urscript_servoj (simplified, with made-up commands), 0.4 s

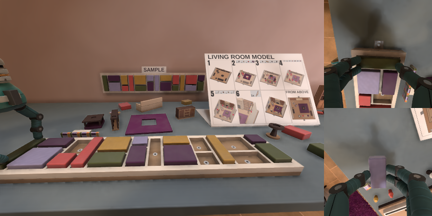R joints 101 101 -119 62 123 -67 5, 377 -698 84, -1 -1 -100, 84 -54 0, 30, tips 0 -24 145, 12 24 147, -12 24 147. L joints 103 76 -100 103 -83 65 40, 479 295 50, -1 0 -100, 99 -12 -1, 70, tips 0 45 145, 12 -42 145, -12 -43 145. Torso joints 445. Base. Camera 196 -14 227, 93 -14 -33, -15 -99 0
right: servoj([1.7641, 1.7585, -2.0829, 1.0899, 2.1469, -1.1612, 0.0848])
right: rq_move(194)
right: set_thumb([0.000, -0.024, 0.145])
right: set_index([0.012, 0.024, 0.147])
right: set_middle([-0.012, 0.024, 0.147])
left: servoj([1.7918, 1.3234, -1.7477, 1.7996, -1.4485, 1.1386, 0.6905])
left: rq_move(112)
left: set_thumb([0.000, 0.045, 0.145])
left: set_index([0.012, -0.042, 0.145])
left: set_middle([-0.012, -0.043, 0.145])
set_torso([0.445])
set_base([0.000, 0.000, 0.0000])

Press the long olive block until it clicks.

right: servoj([1.7983, 1.7797, -2.0723, 1.1367, 2.0955, -1.1718, 0.1252])
right: rq_move(224)
right: set_thumb([0.000, -0.008, 0.140])
right: set_index([0.012, 0.012, 0.143])
right: set_middle([-0.012, 0.012, 0.143])
left: servoj([1.7884, 1.3354, -1.7501, 1.8229, -1.4722, 1.1186, 0.6983])
left: set_thumb([0.000, 0.044, 0.145])
left: set_index([0.012, -0.043, 0.147])
left: set_middle([-0.012, -0.043, 0.147])
set_torso([0.444])
